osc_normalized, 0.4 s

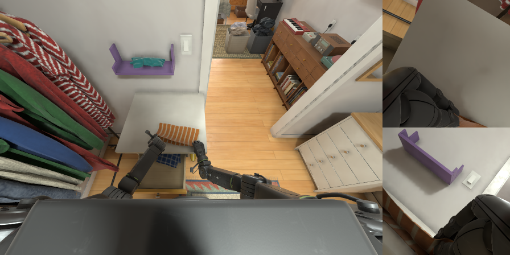R 480 -16 846, 75 23 -62, 59 19 78, 0, tips 12 34 105, 19 41 105, 4 40 106, -11 38 102, -23 40 92. L 528 235 867, 88 -8 -46, 29 -68 67, 0, tips 13 -35 106, 18 -42 106, 4 -38 105, -11 -38 103, -23 -40 92. Base. Head 0 57. Camera 123 1 1599, 54 0 -84, 0 -100 0

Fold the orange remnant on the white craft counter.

[-0.012, 0.001, -0.020, 0.005, -0.016, 0.003, 1.00, 0.000, 0.000, 0.000, 0.000, 0.000, 0.000, 0.000, 0.000, 0.000, 0.000, 0.000, 0.000, 0.000, 0.000, 0.000, -0.004, -0.001, -0.015, 0.011, 0.013, 0.011, 1.00, 0.000, 0.000, 0.000, 0.000, 0.000, 0.000, 0.000, 0.000, 0.000, 0.000, 0.000, 0.000, 0.000, 0.000, 0.000, 0.000, 0.000, 0.000, 0.000, 0.000]
